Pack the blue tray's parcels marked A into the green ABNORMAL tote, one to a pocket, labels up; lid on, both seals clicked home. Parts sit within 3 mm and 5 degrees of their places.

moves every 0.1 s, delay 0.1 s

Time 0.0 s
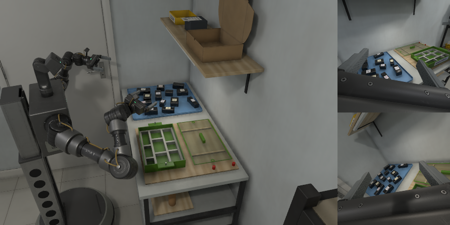C534 R471687567556507583579527444110e452711459 L393689687596507474473528408110e294737708

hold
R500499500 L500498500
R500495500e500495500 L500495500e500495500
R500490500e500490500 L500490500e500490500
R500484500e500485500 L500485500e500486499
R499481500e500481500 L499481500e500481499
R499476500e500476500 L500476500e500477500
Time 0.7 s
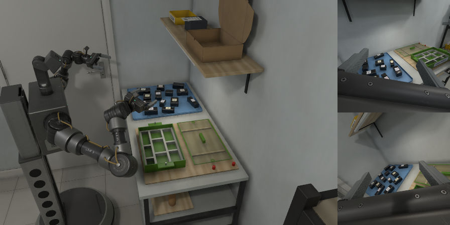C534 R471683568556507583579527444110e452707459 L393685687596507474473528408110e294733708

R500473500e501473500 L500473499e500473502
R500472499e501472501 L500471499e500471503
R500475499e501475501 L500475500e499475501
R500478500e500478500 L500478500e500478500
R500478500e500478500 L500478500e500479500
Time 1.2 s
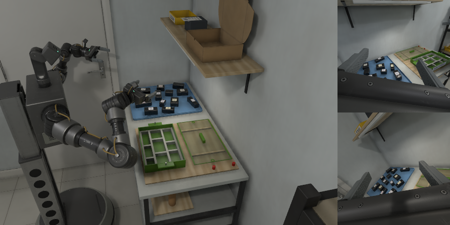C534 R471670567556507583579527444110e452694460 L393672687596507474473528408110e294720709

R500479500e500479500 L500479500e500479500
R500479500e500479500 L500480500e500480499
R500478500e500478500 L499479500e500479499
R500477500e500477500 L499477500e500477500
R500478500e500478500 L500477500e500478500
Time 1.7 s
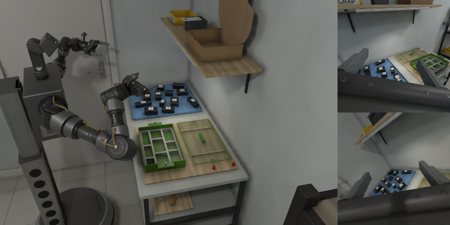C534 R471659568556507583579527444110e452683460 L393661687596507474473528408110e294709709

R500478500e500478500 L500477500e500477500
R500477500e500477500 L500477500e500477500
R500476500e500476500 L500476500e500476500
R499476500e500476500 L500476500e500477500
R499478499e500478500 L500478500e500478500
